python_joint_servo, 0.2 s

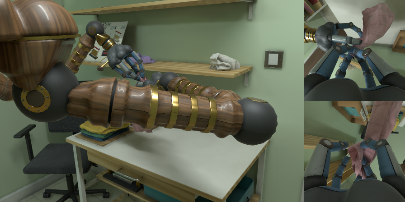R joints 52 78 -93 118 48 -25 -35, 754 13 321, 57 75 -32, -65 66 39, 58, tips 0 -39 179, 39 0 179, 0 39 179, -39 0 179. L joints 32 61 -45 116 68 -100 -1, 704 47 395, 36 -53 -77, -33 69 -64, 0, tips 0 4 178, 13 0 176, 1 -14 178, -12 1 176. Torso joints 282. Base. Camera -189 -724 617, 76 59 -28, 61 -79 -4
right.servo_j([0.906, 1.356, -1.621, 2.055, 0.839, -0.444, -0.603])
right.gripper.move(0.058)
right.move_thumb(0.000, -0.039, 0.179)
right.move_index(0.039, 0.000, 0.179)
right.move_middle(0.000, 0.039, 0.179)
right.move_ring(-0.039, 0.000, 0.179)
left.servo_j([0.553, 1.060, -0.793, 2.017, 1.192, -1.742, -0.022])
left.gripper.move(0.000)
left.move_thumb(0.000, 0.004, 0.178)
left.move_index(0.013, 0.000, 0.176)
left.move_middle(0.001, -0.014, 0.178)
left.move_ring(-0.012, 0.001, 0.176)
torso.move(0.282)
base.move(0.000, 0.000, 0.000)

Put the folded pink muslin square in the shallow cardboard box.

right.servo_j([0.888, 1.491, -1.693, 2.009, 1.009, -0.309, -0.668])
right.gripper.move(0.057)
right.move_thumb(0.000, -0.038, 0.179)
left.move_thumb(0.000, -0.020, 0.161)
left.move_index(-0.017, 0.000, 0.156)
left.move_middle(0.000, 0.018, 0.155)
left.move_ring(0.016, 0.000, 0.156)
